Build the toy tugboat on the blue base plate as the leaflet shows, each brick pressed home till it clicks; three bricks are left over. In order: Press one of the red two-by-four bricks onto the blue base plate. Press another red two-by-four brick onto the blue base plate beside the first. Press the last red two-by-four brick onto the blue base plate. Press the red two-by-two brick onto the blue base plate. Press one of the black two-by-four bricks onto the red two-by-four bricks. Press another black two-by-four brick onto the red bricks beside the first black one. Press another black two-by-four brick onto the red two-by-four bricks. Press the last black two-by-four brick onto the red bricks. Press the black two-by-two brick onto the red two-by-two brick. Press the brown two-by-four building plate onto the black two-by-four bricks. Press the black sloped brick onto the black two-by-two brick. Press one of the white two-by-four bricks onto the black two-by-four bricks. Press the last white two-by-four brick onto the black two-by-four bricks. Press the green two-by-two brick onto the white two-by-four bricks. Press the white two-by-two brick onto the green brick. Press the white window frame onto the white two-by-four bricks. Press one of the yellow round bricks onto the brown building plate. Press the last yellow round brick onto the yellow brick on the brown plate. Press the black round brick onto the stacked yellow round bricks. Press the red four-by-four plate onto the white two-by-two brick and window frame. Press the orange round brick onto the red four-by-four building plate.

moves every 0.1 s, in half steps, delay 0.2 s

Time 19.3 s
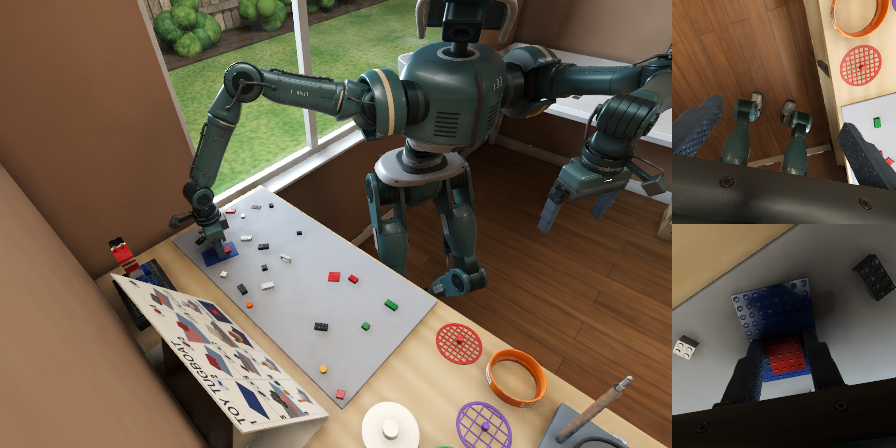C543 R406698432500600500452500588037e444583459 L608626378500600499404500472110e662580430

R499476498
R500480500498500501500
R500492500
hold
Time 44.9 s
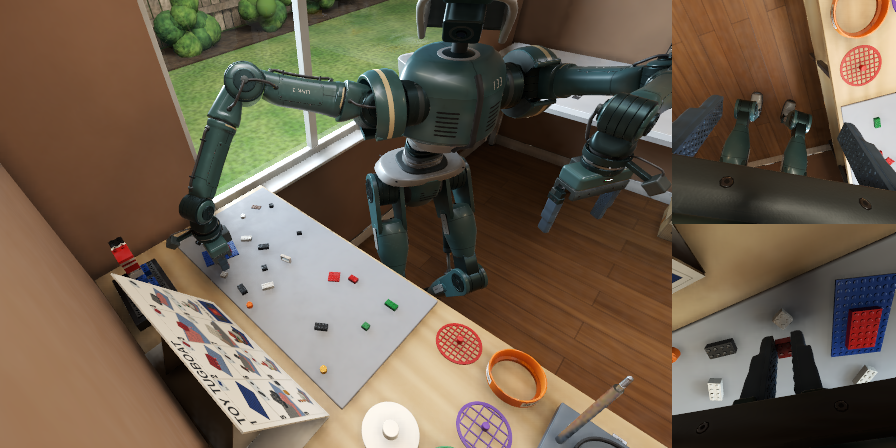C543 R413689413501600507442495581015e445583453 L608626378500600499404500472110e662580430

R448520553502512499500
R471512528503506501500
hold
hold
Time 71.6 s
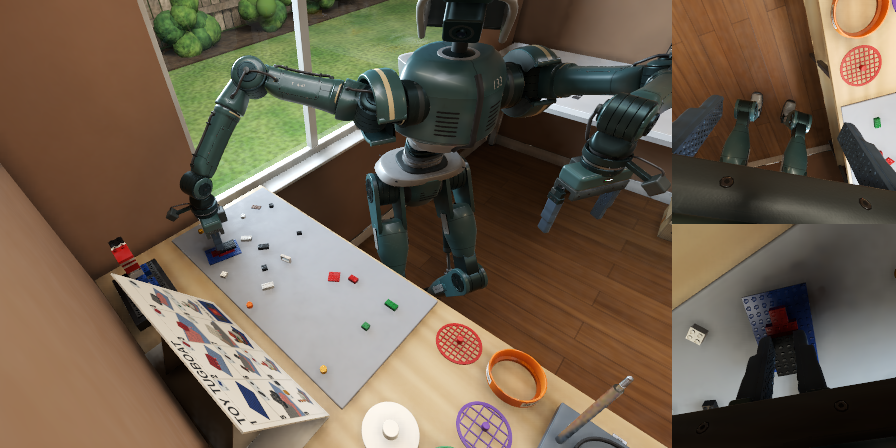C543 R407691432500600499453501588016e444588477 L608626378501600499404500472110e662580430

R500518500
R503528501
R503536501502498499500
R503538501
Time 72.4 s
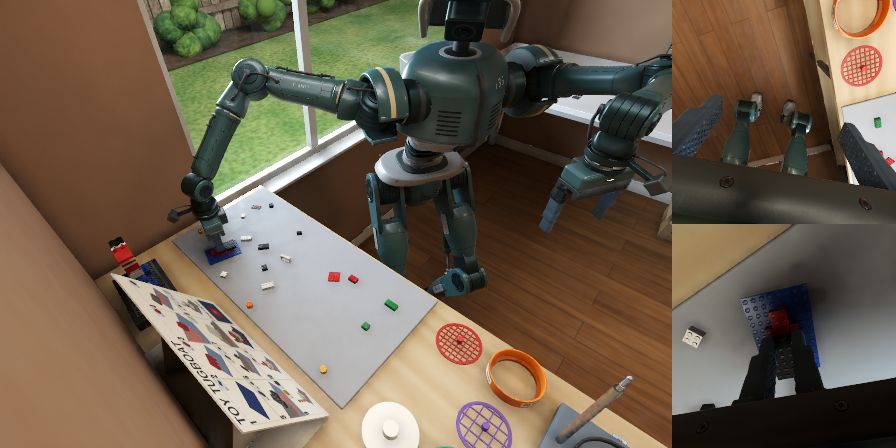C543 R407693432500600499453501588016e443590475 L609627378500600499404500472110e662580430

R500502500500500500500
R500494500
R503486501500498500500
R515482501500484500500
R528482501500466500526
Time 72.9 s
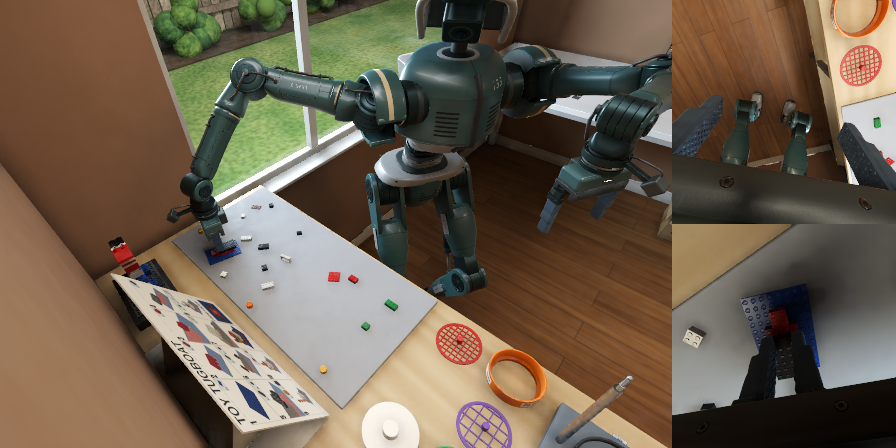C543 R407692432500600499452501588016e444588477 L608626378501600499404500472110e662580430

R543484503500452500500
R552488506500444500500
R559496506500440500500
R559502506502438499500
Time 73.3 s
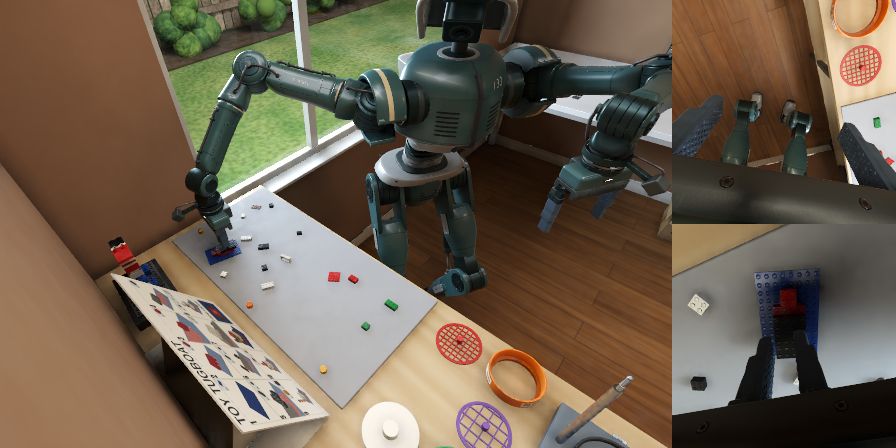C543 R412689433500600499434501576024e445585480 L608626378501600499404500472110e662580430

R558506504501438497500
R557510507499438498500
R557514507500438500500
R554518505500440500500
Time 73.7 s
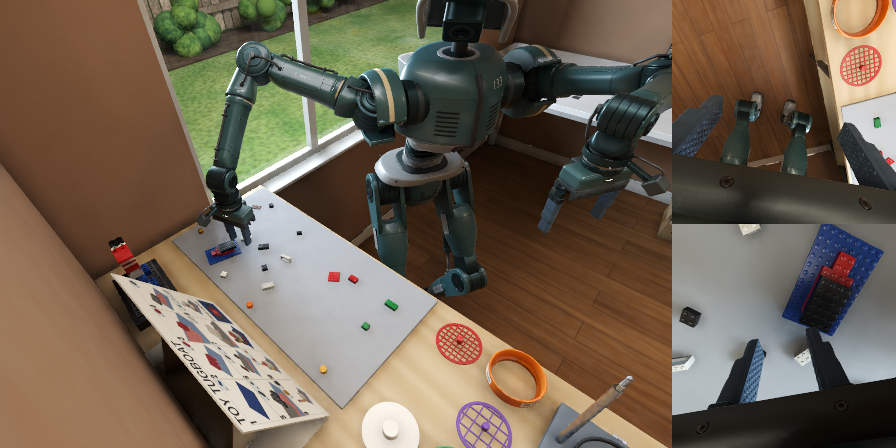C543 R425689434500600500408500539042e447582484 L608626378501600499404500472110e662580430

R543520503500450500500
R530518503500464500500
R517512501502480499500
hold
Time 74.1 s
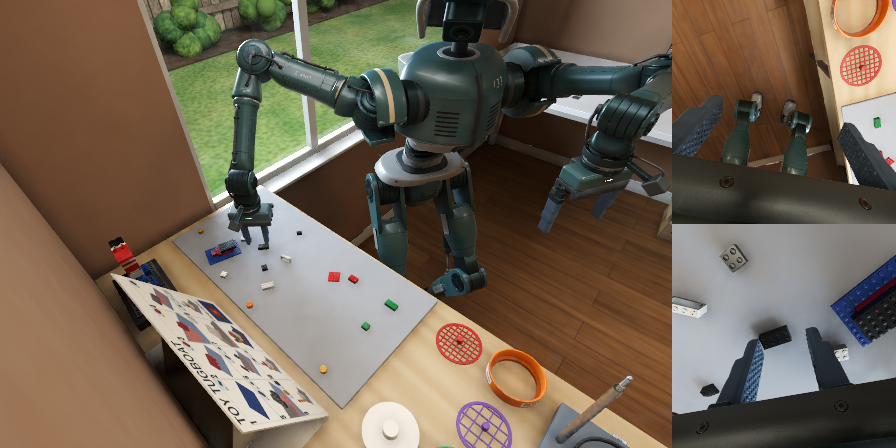C543 R436692435500600500400500497042e447581483 L608626378501600499404500472110e662580430

hold
hold
hold
R498514501497500499500
R498526501
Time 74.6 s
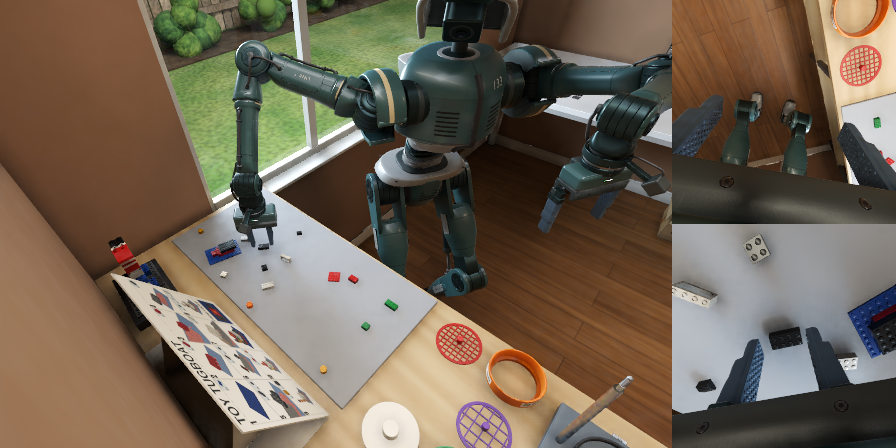C543 R438694435500600501401500488042e447581482 L608626378501600499404500472110e662580430

R500524500500498500500
R500514500500498500460
R500506500500500500460
R500502500500500500460
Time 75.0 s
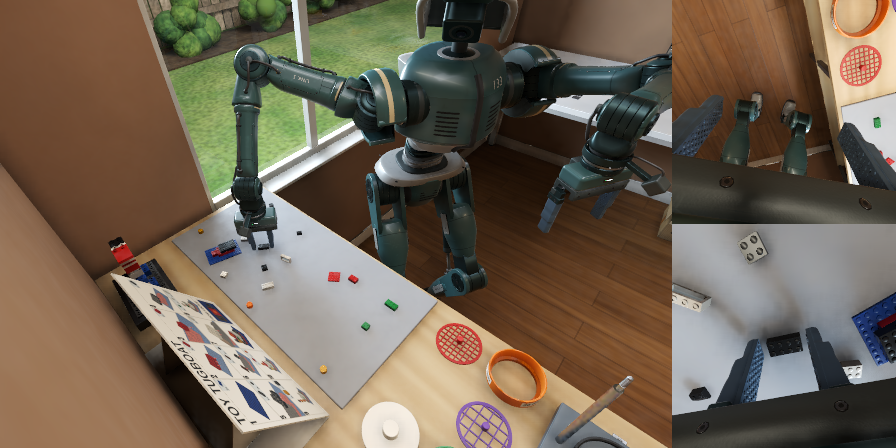C543 R438697435500600500401500487042e446583481 L608626378501600499404500472110e662580430

hold
R500496500
R500480500
R497466499500504500500
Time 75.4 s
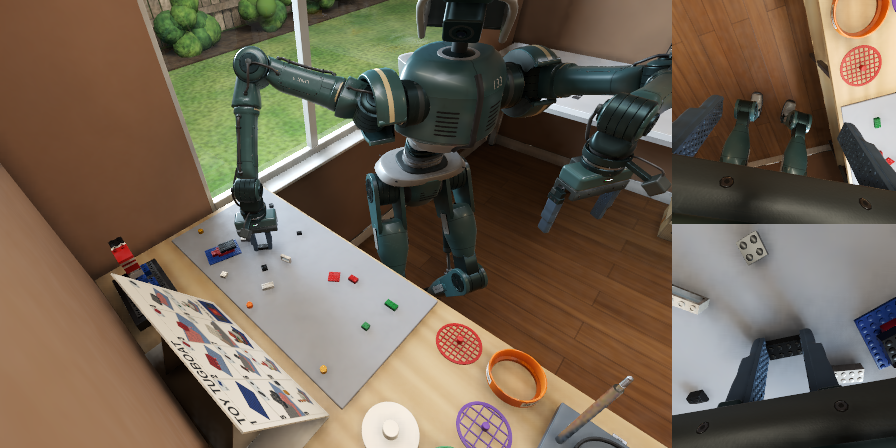C543 R438698435500600500401500487031e446583480 L608626378501600499404500472110e662580430

R484466497501518502500
R469474495503534503500
R451480493503548503500e500502500
R442482492503556503500e497508497
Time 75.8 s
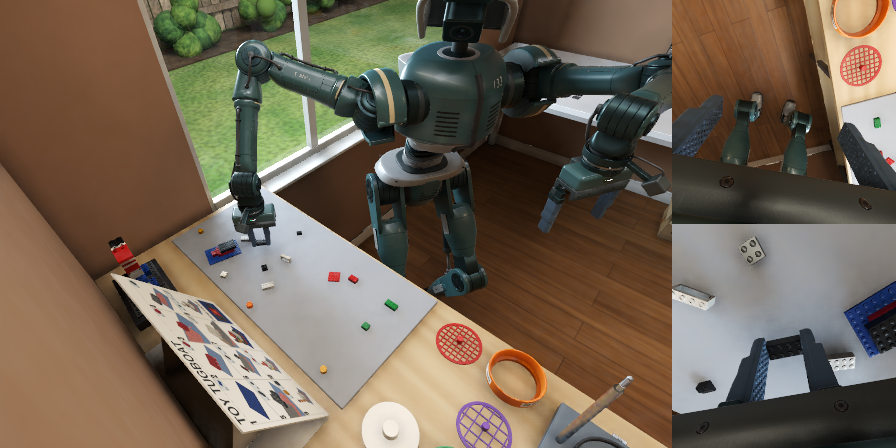C543 R436693435500600500400500493031e447581483 L608626378500600499404500472110e662580430

R437486489503560503500
R436490490505562503500
R434494490505562503500
R434498490505562503500
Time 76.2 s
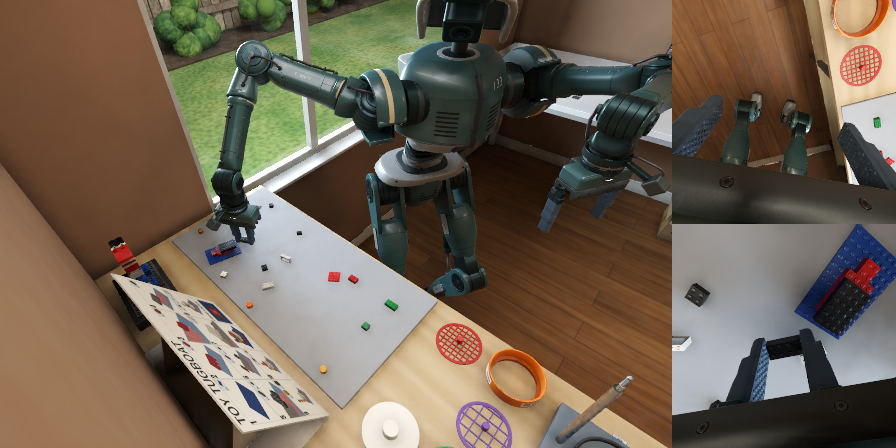C543 R425689433499600503405498532031e447582481 L608626378500600499404500472110e662580430

R436504492504562501500
R440510490504560501500
R451514491503550501500
R464516493503538501500
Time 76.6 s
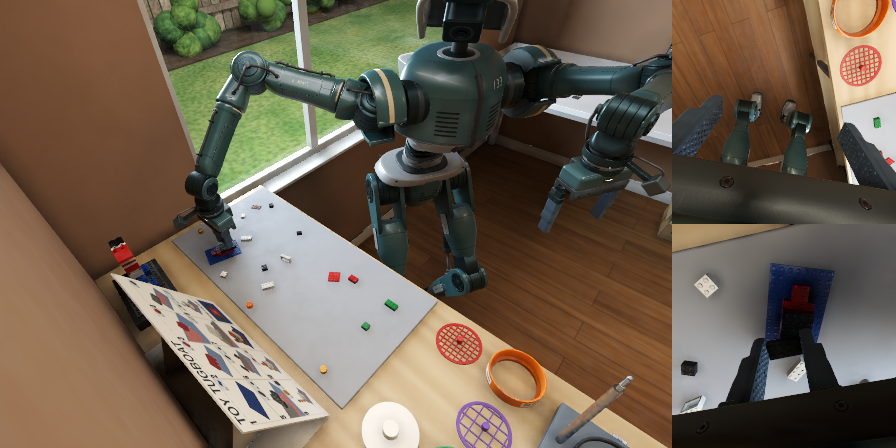C543 R409688431501600507434495575031e443587473 L608626378500600499404500472110e662580430

R482510497503520501500
hold
hold
hold
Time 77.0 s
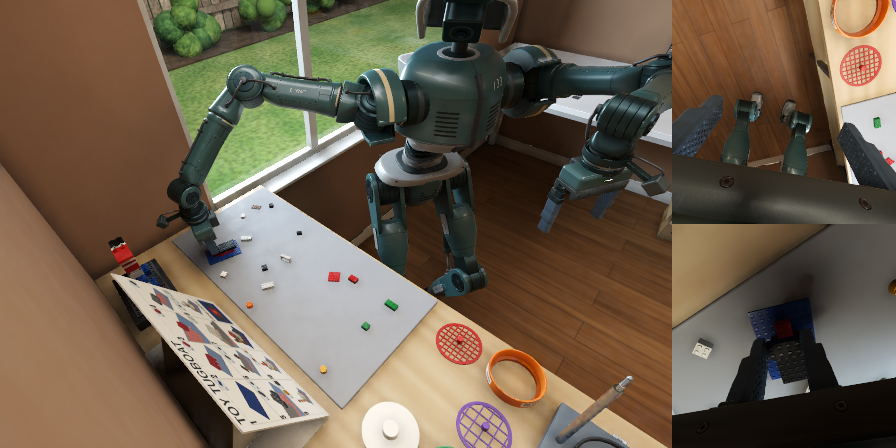C543 R403691430503600509453494588031e442590468 L608626378501600499404500472110e662580430

R498500501
hold
R500500500
hold
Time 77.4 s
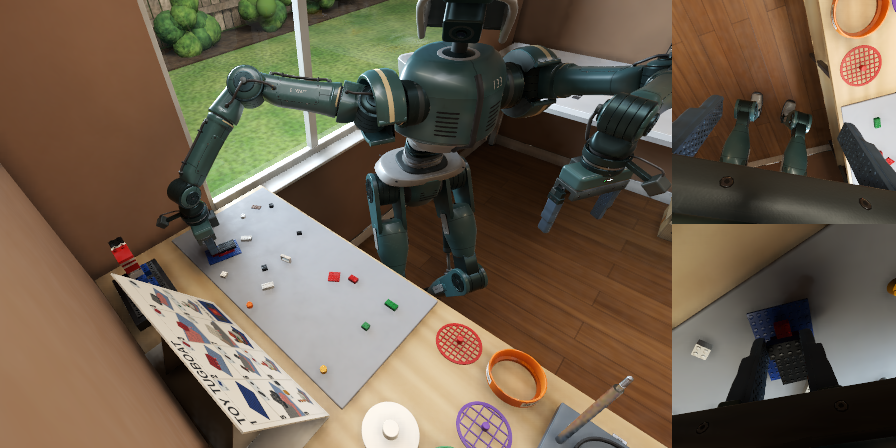C543 R403691430503600509453493588031e442590468 L608626378501600499404500472110e662580430

R500502500
R501510502499500498500
R503520501
R502520499
R502514499
R504506501
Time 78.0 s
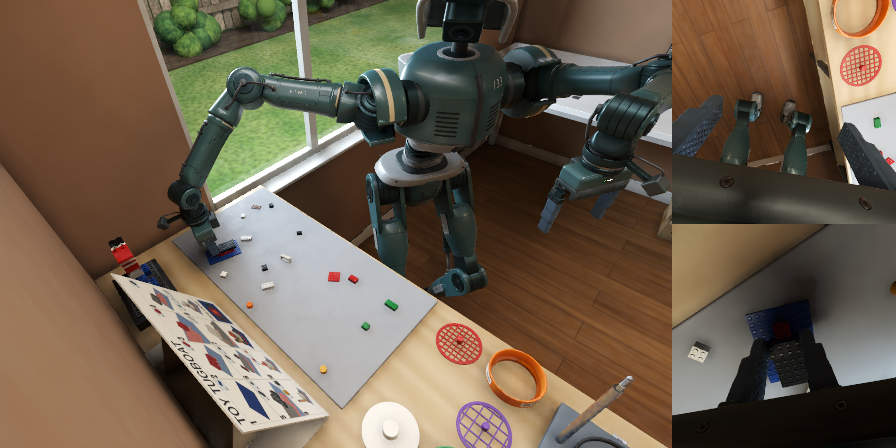C543 R403693430503600509453494588031e442592468 L608626378501600499404500472110e662580430

R506502504
R504502505
R500502506499500498500
R499502504496500499500
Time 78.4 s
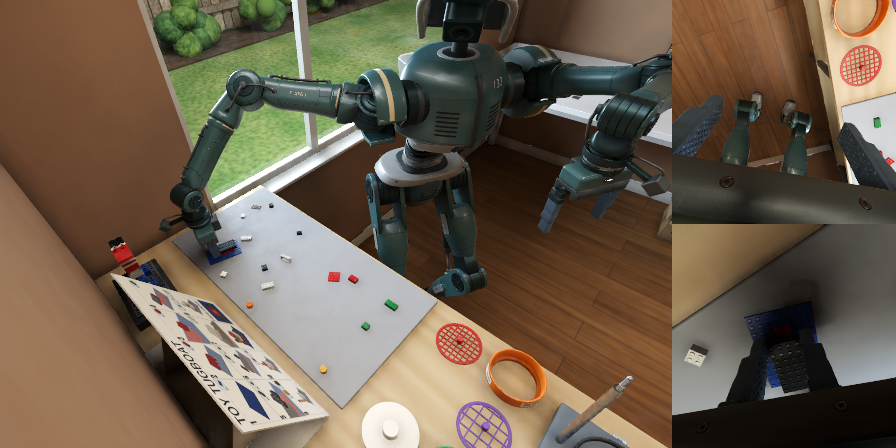C543 R404695430503600508453494588031e442592467 L608626378500600499404500472110e662580430

R499502504491500503500
R499502503489500504500
R498504501489500504510
R499502498492500502506
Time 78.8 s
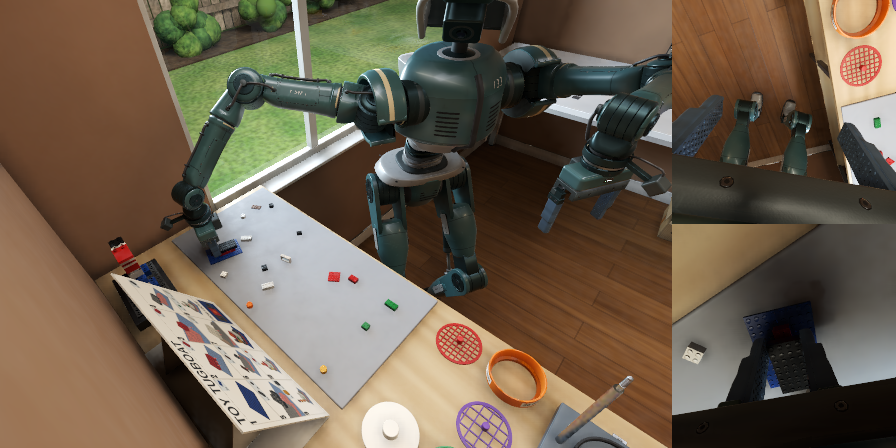C543 R404695431503600505453497588031e442591470 L608626378500600499404500472110e662580430

R499502498
hold
R500498500
R500486500
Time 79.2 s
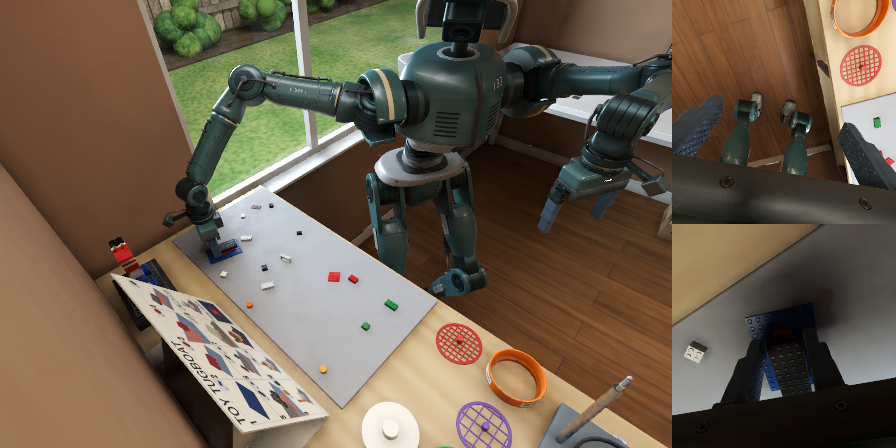C543 R404695431501600499453501588037e442591472 L608626378501600499404500472110e662580430

R498476501499500503500
R500482500
R500492500
hold
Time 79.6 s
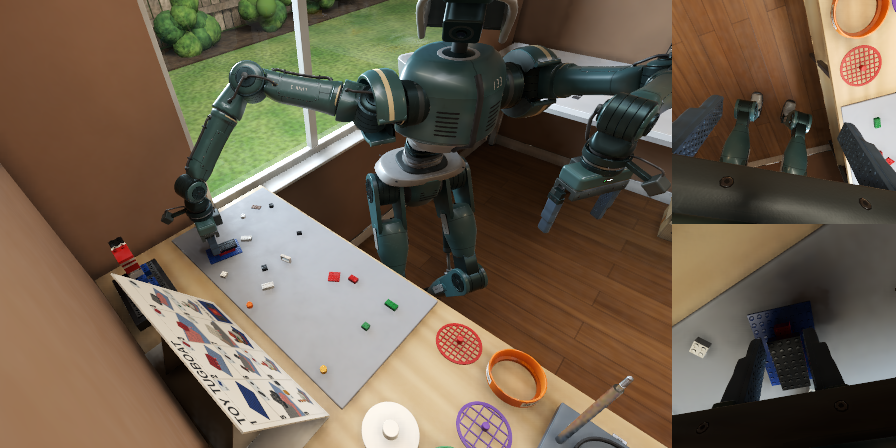C543 R403692431500600499453501588037e443589473 L608626378501600499404500472110e662580430

hold
R500500500500500500479
hold
hold
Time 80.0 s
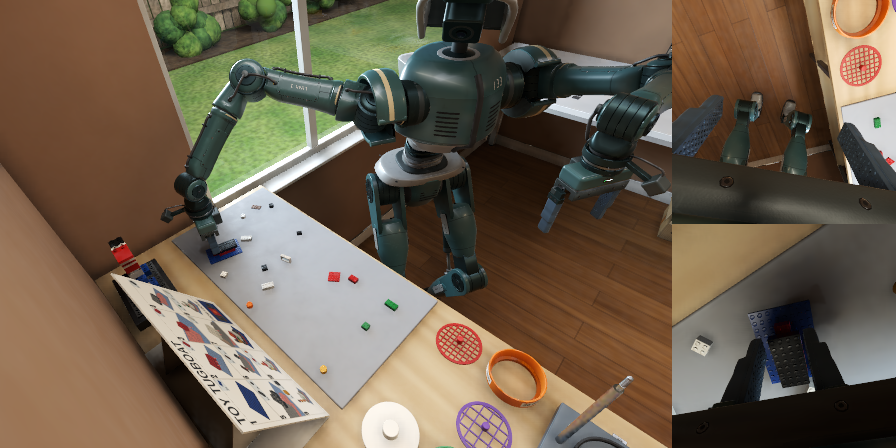C543 R403691431500600499453501588037e443589474 L608626378501600499404500472110e662580430

hold
R502502499
R502508499
R502518499
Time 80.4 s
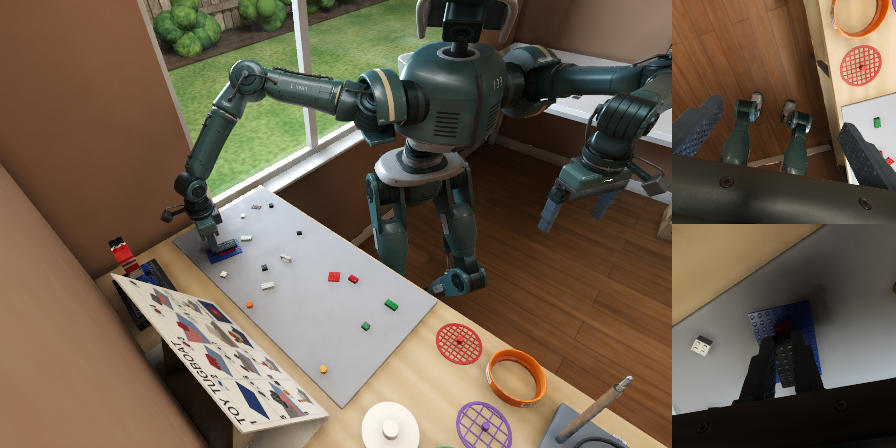C543 R403692431500600499453501588016e443589474 L608626378501600499404500472110e662580430

R502528499502500499500
R504538499
R504538499
R504538499501498497500
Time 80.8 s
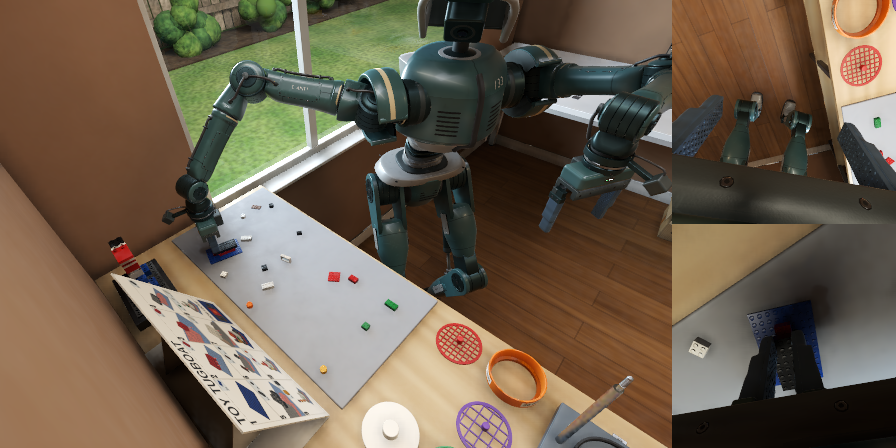C543 R404693431500600499453501588016e443590473 L609626378500600499404500472110e662580430

hold
hold
R502520499500500500500
R500502500
R500494500
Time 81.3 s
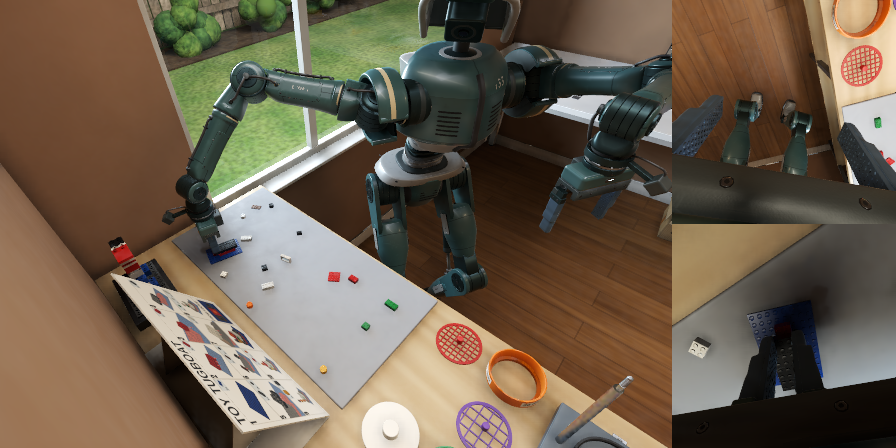C543 R404693431500600499453501588016e443590473 L609627378500600499404500472110e662580430

R506486498
R528478489500502500500
R555478476500506500510
R583486464500508500500
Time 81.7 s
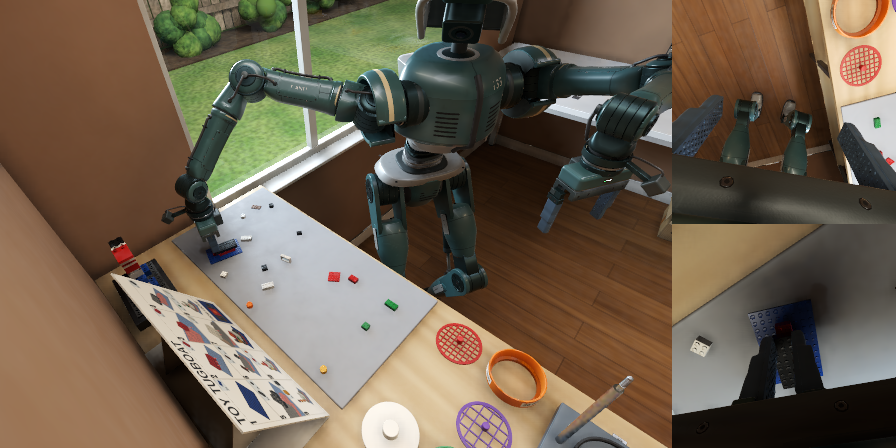C543 R404692431500600499453501588016e443589474 L608626378501600499404500472110e662580430

R601496456500510500500
R608508452502512499500
R605518455502510499500e498496467
R587526463499508498500
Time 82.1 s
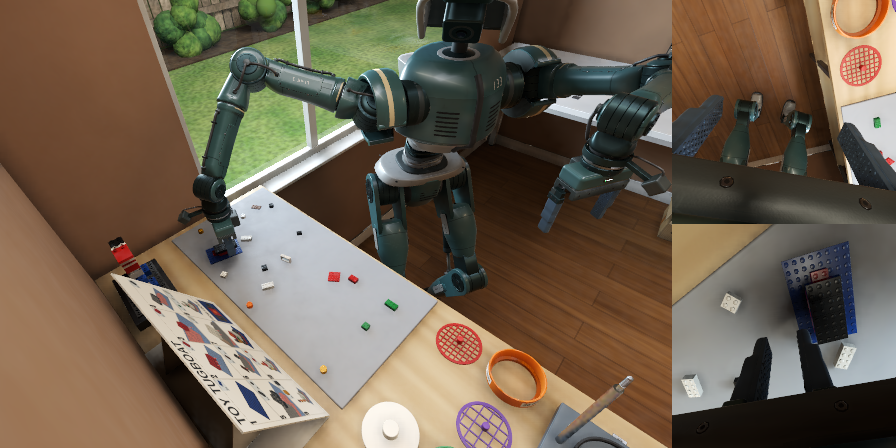C543 R420688424500600499458501591026e445581472 L608626378501600499404500472110e662580430

R563524473499508498500
R533516485
R511506494
hold
